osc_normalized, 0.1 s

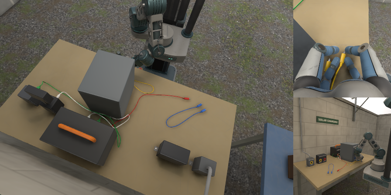R 380 -239 26, 6 -75 -66, -74 41 -53, 27, tips 0 -24 158, 24 0 158, 0 22 156, -22 0 157. Base. Camera 937 54 922, -43 -4 -90, -27 96 9

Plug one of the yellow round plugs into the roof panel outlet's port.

[0.001, 0.016, -0.006, -0.023, -0.002, -0.035, 0.63, 0.000, 0.000, 0.000, 0.000, 0.000, 0.000, 0.000, 0.007, 0.005, 0.000, 0.000, 0.000, 0.000, 0.000, 0.000]
